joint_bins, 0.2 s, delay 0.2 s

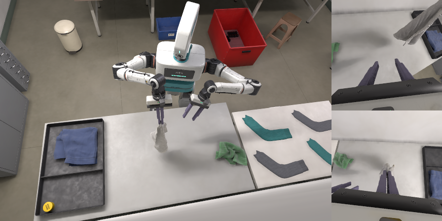R joints 123 24 -81 77 99 -98 48, 542 -97 416, 41 13 -90, 15 -99 -7, 4. L joints 110 49 -82 126 -86 76 -96, 423 88 261, 39 -33 -86, -3 -94 35, 61. Torso joints 322. Base. Camera 987 -107 1429, -45 3 -89, -7 100 7

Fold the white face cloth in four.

128 128 128 128 128 128 128 0 128 128 128 128 128 128 128 122 128 128 128 128
